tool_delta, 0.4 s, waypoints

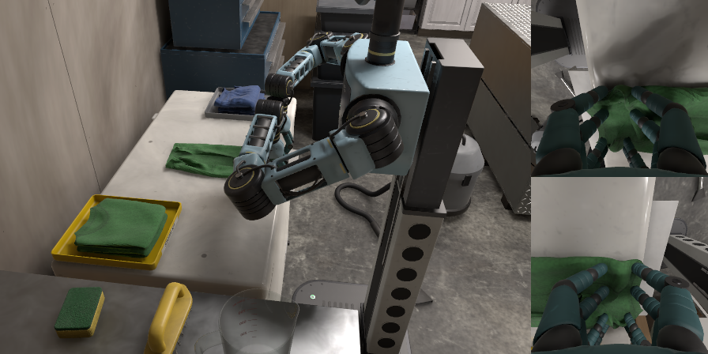R 40 743 1159, -2 99 -13, 99 0 -12, 31, tips 18 -23 131, 19 24 131, -19 23 131, -19 -23 131. L 19 745 1049, 1 99 13, -99 0 13, 30, tips 19 23 131, 19 -23 131, -19 -23 131, -19 23 131. Base. Camera 764, 1 59 81, 100 -1 0

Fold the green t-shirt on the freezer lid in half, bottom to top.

R500500502500500501488t500507500i500494500m500494500r500507500 L500499502501500500488t500494500i500507500m500507500r500493500 B500500500
